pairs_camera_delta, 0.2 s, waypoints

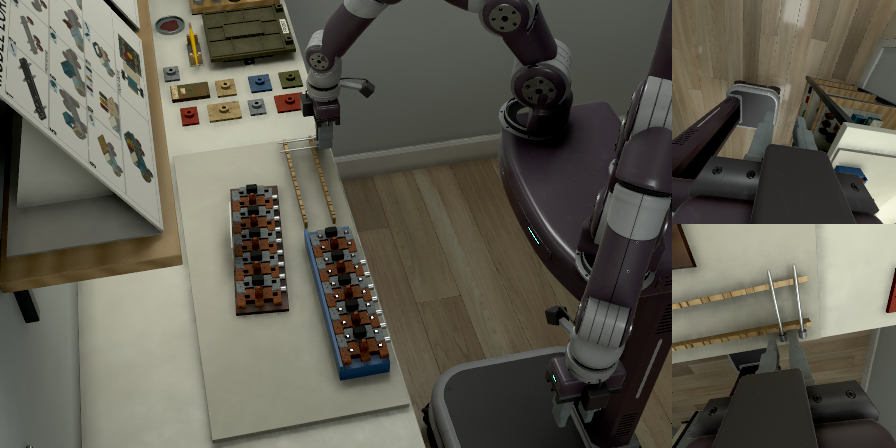R -25 -179 1945, -1 69 72, -20 -71 67, 18. L 351 280 1374, 0 69 73, -98 15 -14, 30. Base. Camera 1331, 0 -69 -72

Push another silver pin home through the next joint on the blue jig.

R: position x=-1 y=+10 z=+11 | L: position x=+0 y=+0 z=+0 rotation rx=+0.1 ry=+0.0 rz=+0.0 | base forward=+0 left=+0 turn_left=+0.0
